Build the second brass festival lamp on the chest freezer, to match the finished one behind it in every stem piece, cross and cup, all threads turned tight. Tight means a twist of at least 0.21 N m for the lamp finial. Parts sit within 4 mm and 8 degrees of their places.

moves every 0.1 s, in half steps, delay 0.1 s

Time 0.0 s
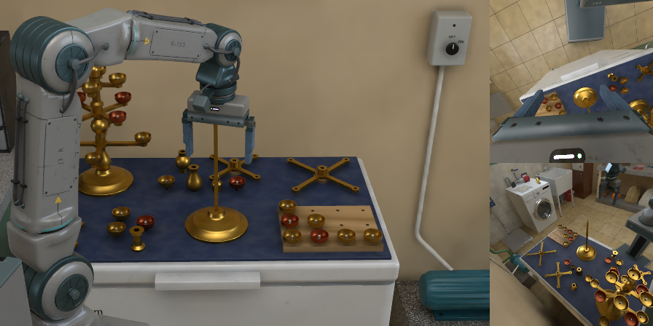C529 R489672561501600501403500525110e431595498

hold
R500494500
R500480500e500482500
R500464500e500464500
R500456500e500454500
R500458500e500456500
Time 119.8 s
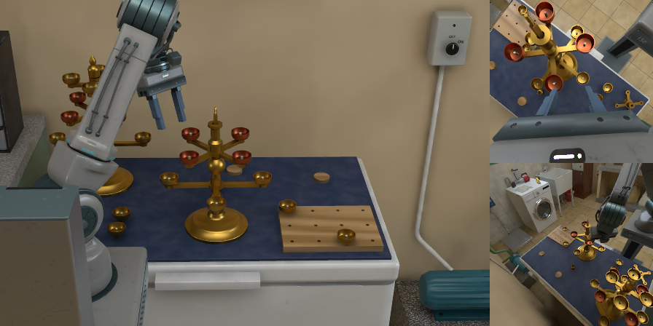C529 R457690630524594475429500430052e457601564

R403556481506502506500e483502517
R405556470506502506500
R408556461506502506500
R411556456504502504500
R414556453504500504500
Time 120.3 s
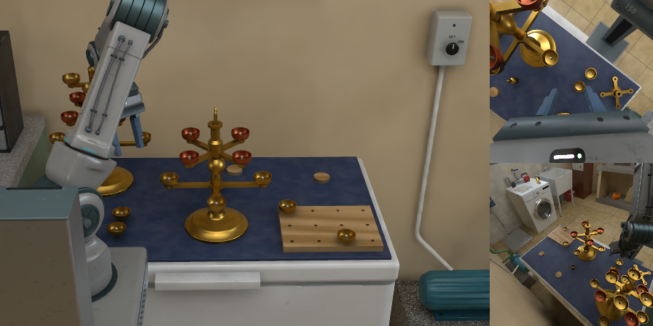C529 R432705623520596479428500431052e452601569

R415558452504500504500e480504520
R417558450504500504500
R415560452503500506500
R415560454503498506500
R417562459503496506500
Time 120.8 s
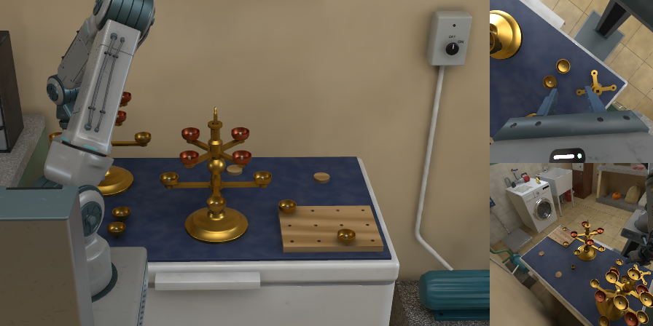C529 R410721611517597483428500431052e445603575

R422560467504496504500e462528549
R432554477503496503500
R449538488
R470522496501498501500
R489510500
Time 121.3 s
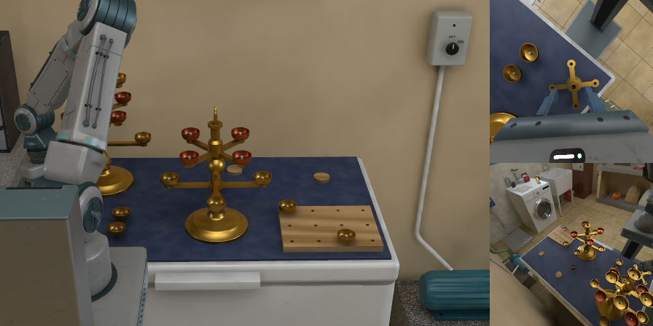C529 R392734605515598485430500429052e435609587

R497504500
hold
hold
hold
hold
R501514499500500500494
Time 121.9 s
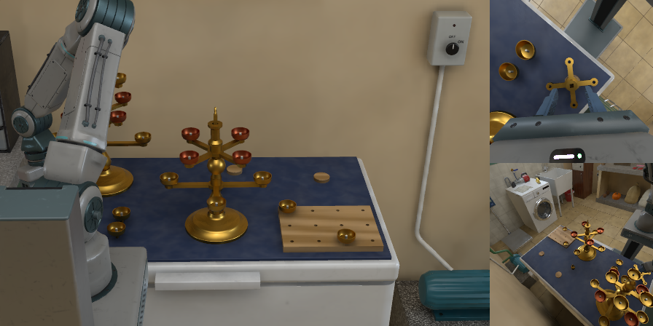C529 R392735605515598486430500428052e433610588

R503530497
R506542494
R504546493
R504542493
R504530496
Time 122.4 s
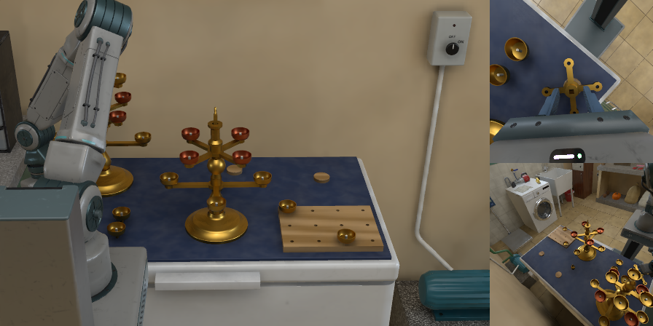C529 R392744604515598486430500428046e431615592

R504516496
hold
R500500500
hold
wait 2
R500500500500500500460
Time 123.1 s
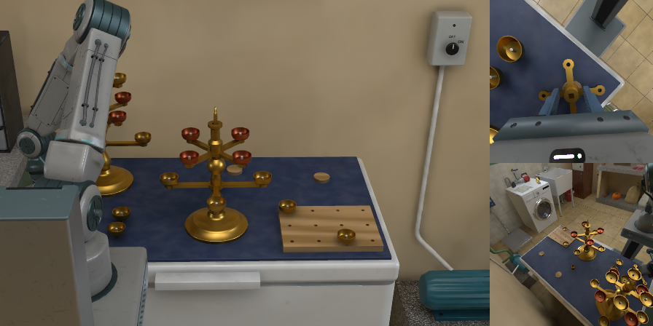C529 R393747603515598486430500428046e430617595

R500500500500500500460
R500500500500500500465
hold
R500490500
R501470501e517486483
R507444504
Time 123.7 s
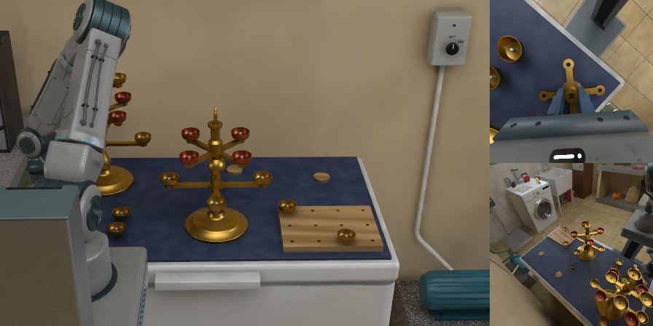C529 R393746603515598486430500428026e430616594

R516416510500502500500
R527404519500506500500
R539404526500510500500
R554412531500512500500e543458435
R563418536500514500500e541468439
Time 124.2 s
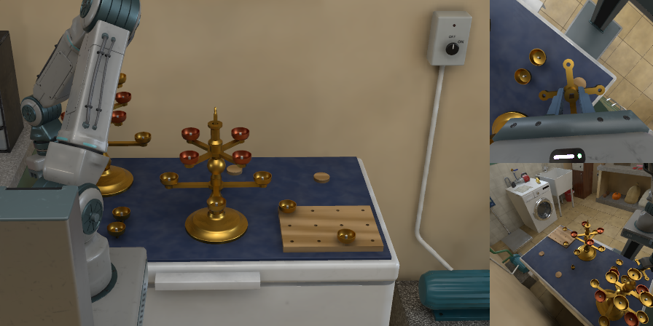C529 R398726607514598485427500431026e438605580

R571426537500514500500e533474445
R575432539500516500500
R579434537500518500500
R582438537500518500500
R585438534499518499500
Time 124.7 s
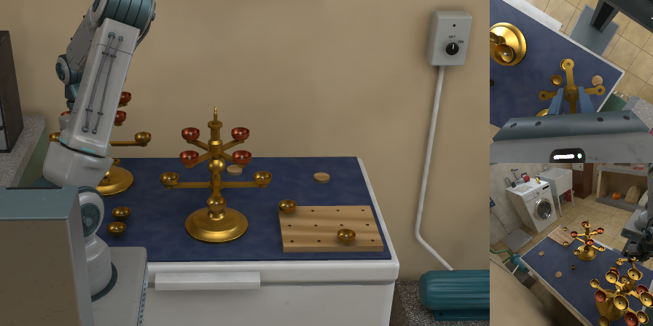C529 R417707616512598483418500442026e447598565

R585440532499520499500
R586438527500522500500
R585436523500522500500e519496473
R585434517501522499500
R585432512501520499500
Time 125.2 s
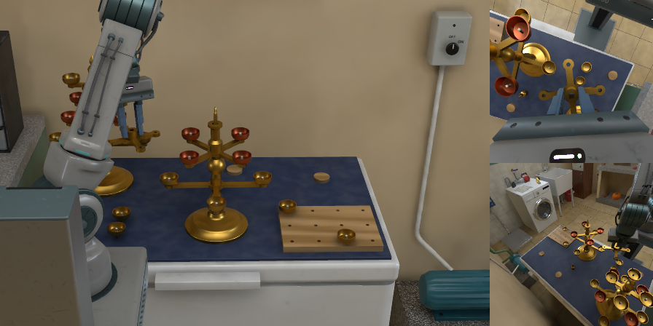C529 R439690624508598481409499458026e451595557

R583430507500520500500
R583430502499522499500
R586434502499522499500
R588436498500524500500e521504490
R591442498500522500500e527508493
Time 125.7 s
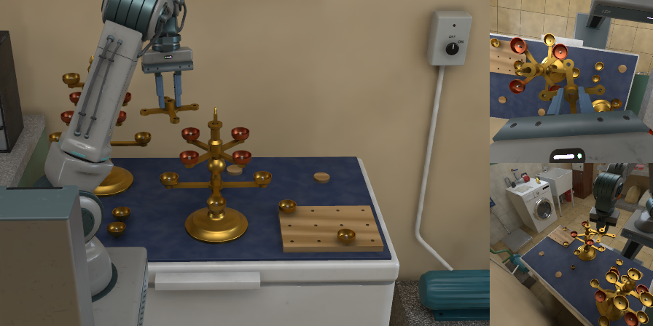C529 R461673625505598480403500477026e454594552

R595450496500522500500e530514502
R589464499499520499500e530518507
R576480503499516499500e531520511
R558494505500512500500
R534500503
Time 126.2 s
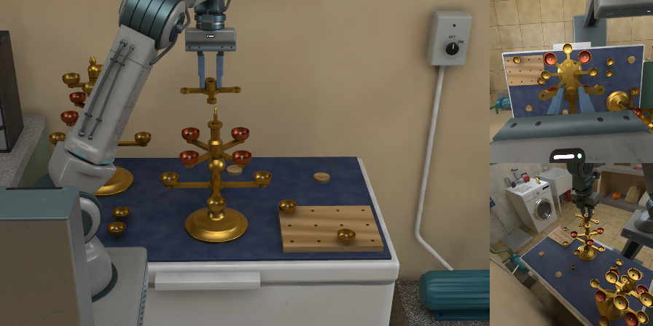C529 R484661625501598479400500495026e462598553

R516500501501502499500
R504500501
R501500501
R501500501
hold
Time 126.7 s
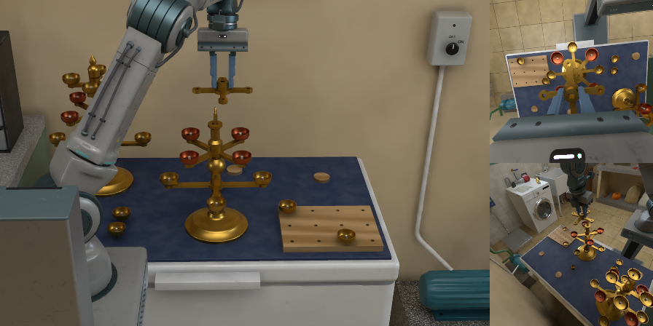C529 R489662626500598480400500498026e464600554

hold
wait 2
R493500487500502500500
R485506473
R479512462
R480518463
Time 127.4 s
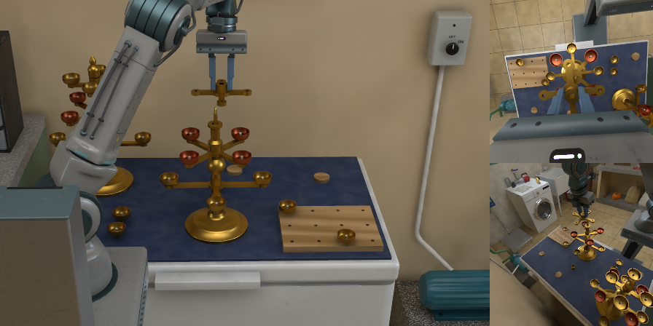C529 R488663623500598480400500499026e462598552

R487524476
R496528490
R499526499
R500524500
R500522500
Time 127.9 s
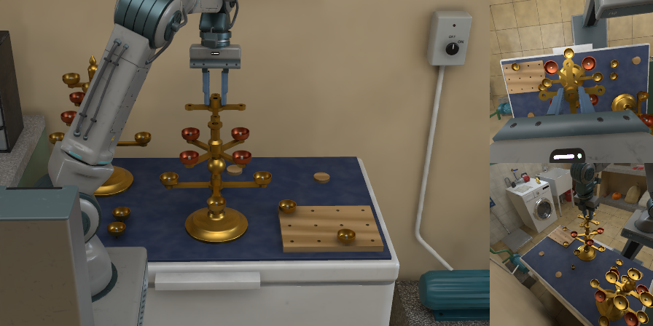C529 R485670618500598480400500499026e460596548

R500520500
R500512500
hold
hold
R500508500
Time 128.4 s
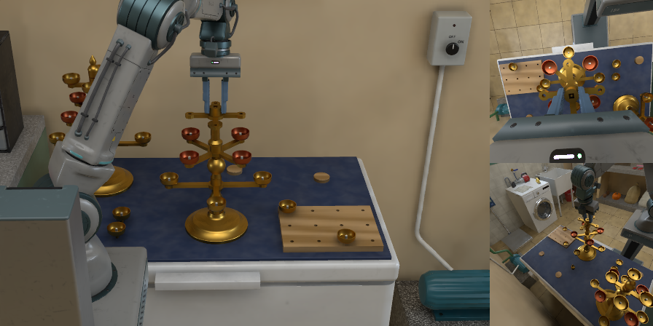C529 R485674618500598480400500499026e461596548

R500516500
R500520500
R500516500
hold
hold
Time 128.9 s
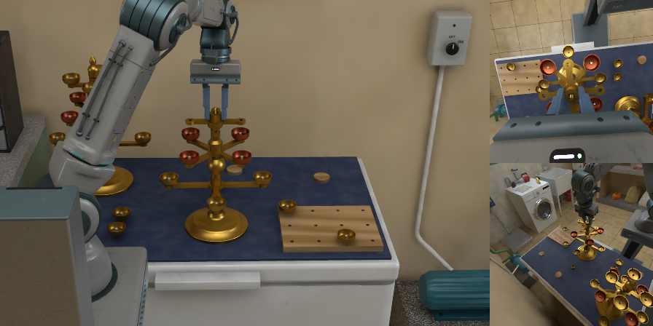C529 R486678618500598480400500499026e462597549

hold
R500502500500500500529
Re507504499
hold
hold
R501488501
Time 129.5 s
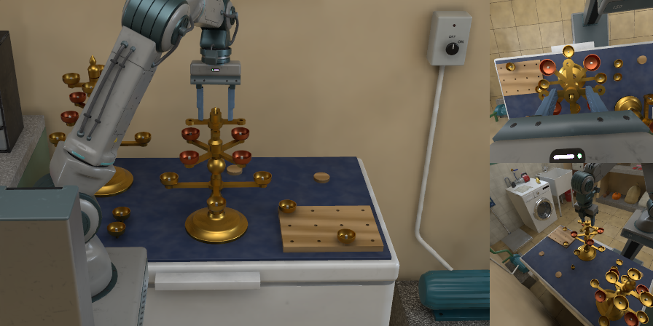C529 R486679618500598480400500499055e463597549

R500468506
R515452516
R542444528500502500500
R572466536
R592502536499504501500
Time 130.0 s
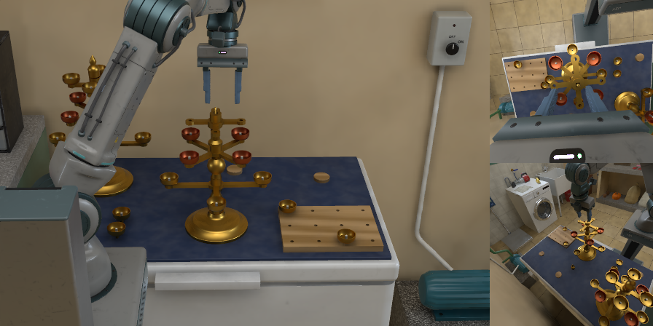C529 R491668622500598480400500500055e463598551

R599538529497504500500
R595560525497504500500e561564541
R586574519499504499500e558566536
R576586515499506499500e552566533
R566596513499508499500
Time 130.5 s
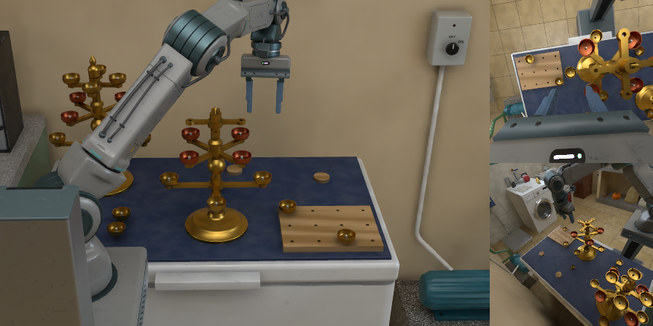C529 R515681629499598478400499504055e478614562

R557602512499510499500
R545606509499510499500
R535610507501512499500
R527612507503512500500
R520612506503514500500e530558513
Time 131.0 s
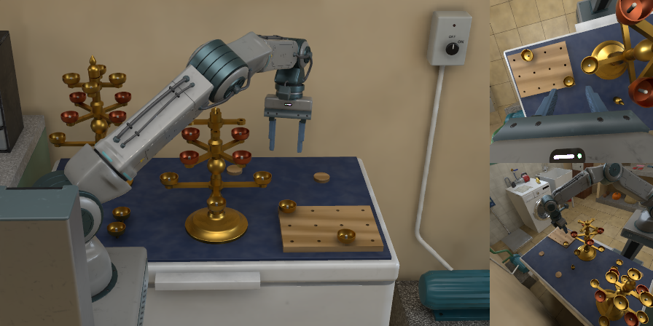C529 R528708632497597477401500513055e488630570

R513608504503514497500e527554510
R506596503503512497500
R501574501503510500500
R500544503503506500500
R501520501
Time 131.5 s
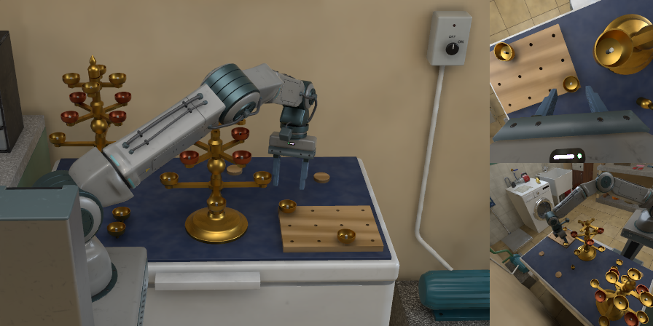C529 R531732633495598479403500524055e494644573

hold
R499502499
hold
hold
hold
R500514497
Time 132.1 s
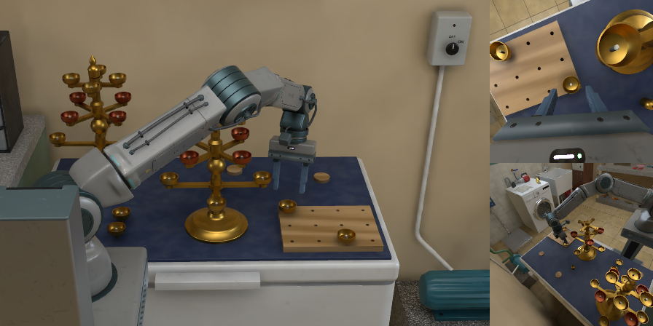C529 R530734633495598480403500524055e494645573

R499528493
R499544490
R499548487
R497542489
R499530493
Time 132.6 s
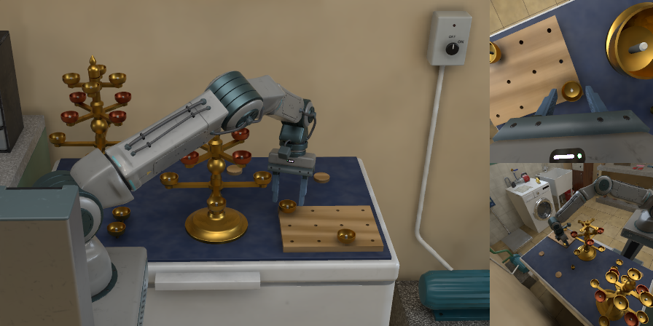C529 R530743630495598480403500524055e495647573

R499516499
R499506499
hold
hold
R500498500500502500460
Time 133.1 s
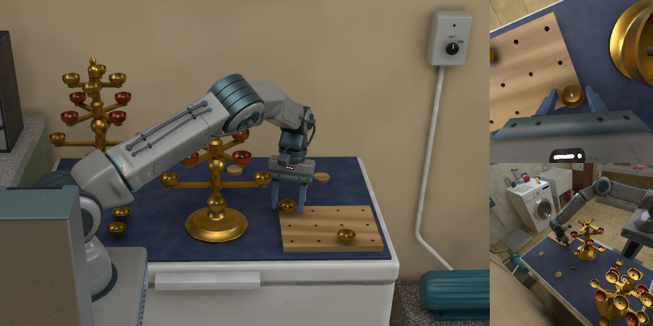C529 R530746630495598480403500524055e496649573

R500498500500502500460
R500500500500500500460
R500500500500500500490
R500496500500500500490
R500480500500500500490
R500458500
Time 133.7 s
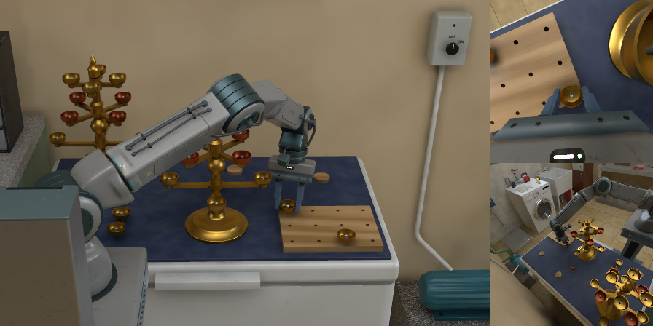C529 R530746630495598480403500525041e496649573

R500428500e493462484
R499406499e490452482
R497392497e485446482
R494390497500502500500e480446483
R492390494500504500500e479446482
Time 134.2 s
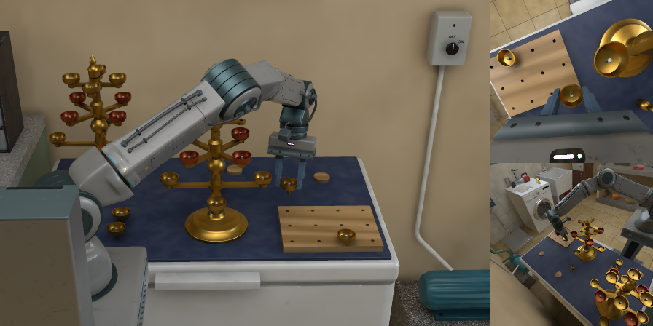C529 R530727629495598480403500525041e493638569

R490390490500506500500e477446480
R485390487499508501500e475448480
R479392484499510501500e473448479
R470396479499512501500e470444473
R463400472499516499500e465440467
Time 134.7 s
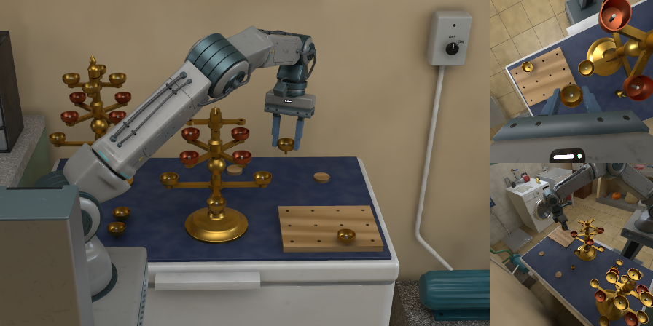C529 R526698627494598481405500531041e487624564

R451406467499522499500
R441416463499526501500
R428428459499528501500
R420440456499532501500
R410452457500532500500
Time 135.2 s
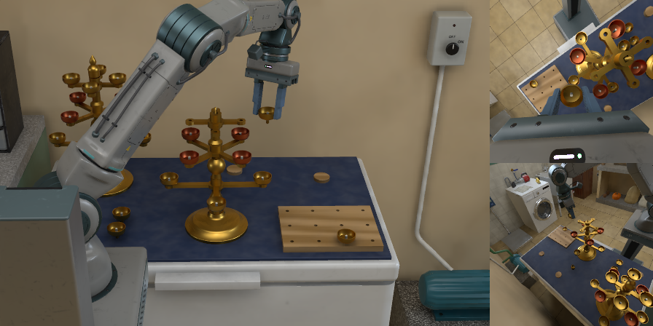C529 R512675618490598482413500549041e475607553

R407464460499532501500
R418476466499524501500
R438484474500516503500e452470469
R462492484501510501500e473484479
R482498493e487492490
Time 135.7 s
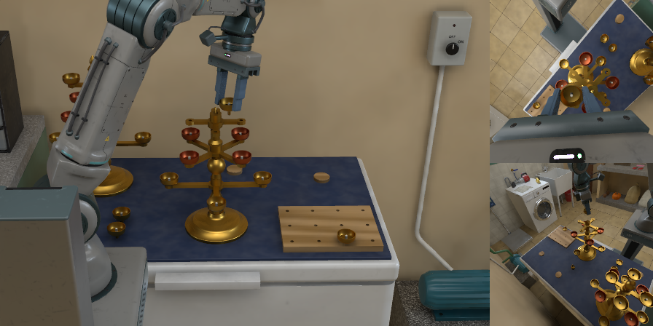C529 R491666608486598485427500568041e457593542

R493500499
hold
hold
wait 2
R493508493
R486520486
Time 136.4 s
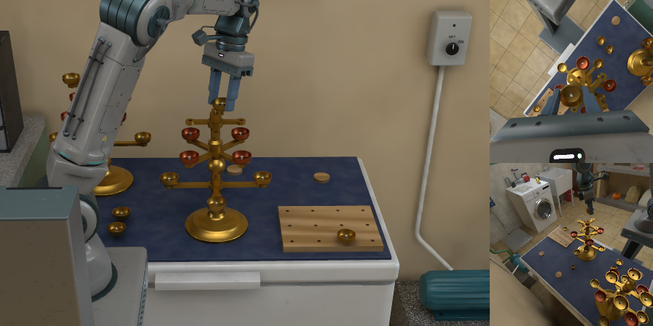C529 R489666608486598485428500570041e456592541

R482530482
R483538483
R492536489
R497530497
R500524500
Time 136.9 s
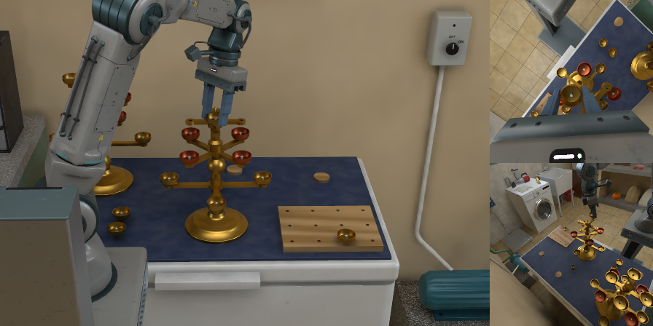C529 R485674604486598485428500570041e453591539

R500522500
hold
R500504500
hold
hold
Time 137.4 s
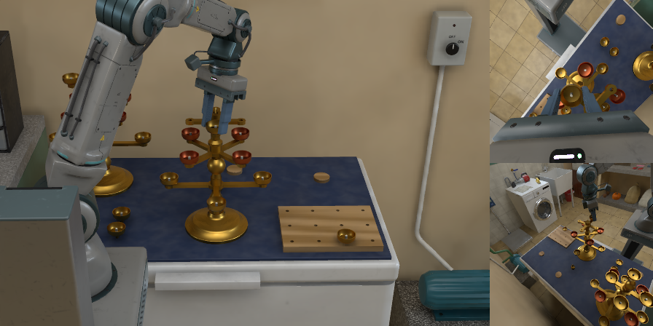C529 R485678604486598486428500570041e454591540

R500502500499500501514
hold
hold
hold
R500496500
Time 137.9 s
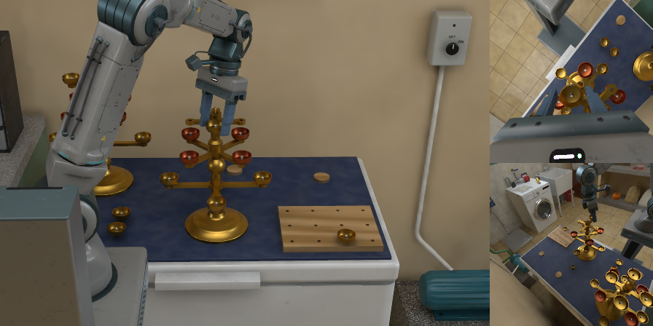C529 R485678604485598485428500570055e455592540

R500480503
R491462506
R456452507
R421460508
R398490505500500497500
